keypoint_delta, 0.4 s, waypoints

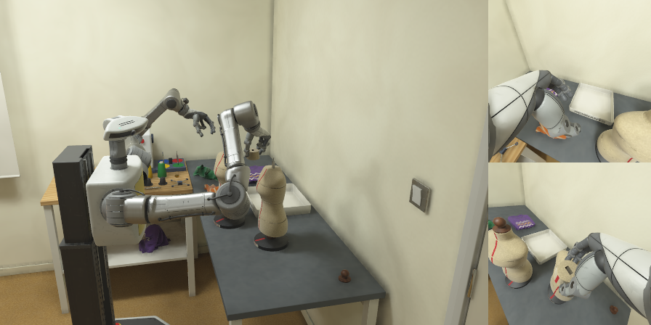R 39 543 1635, -21 95 22, 76 1 65, 48, tips 13 16 134, 26 80 135, 7 81 135, -11 47 60. L -185 580 2059, 43 82 -36, -64 0 -77, 59, tips 12 -13 134, 25 -89 136, 7 -88 135, -11 -43 71. Base. Camera 985, 0 34 94, 100 0 0

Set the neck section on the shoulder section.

R581491537511501501479499492t501518498i499491499m500491498r501500500 L501500500496501497502501504t500500500i500500500m500500500r500500500 B500500500
